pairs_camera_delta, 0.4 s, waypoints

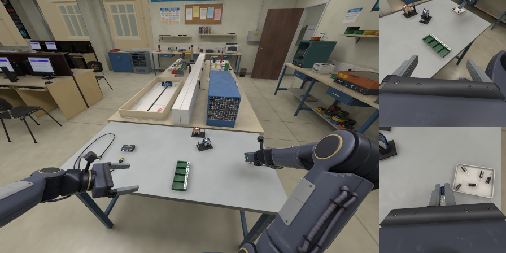R 343 178 791, -5 22 97, 100 -5 7, 8. L -228 192 518, 71 16 69, 56 46 -69, 110. Base. Camera 683, 0 -81 -58

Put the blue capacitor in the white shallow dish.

R: position x=+62 y=-17 z=+48 rotation rx=+0.0 ry=+13.8 rz=+9.6 grip=-8 | L: position x=+0 y=+0 z=+0
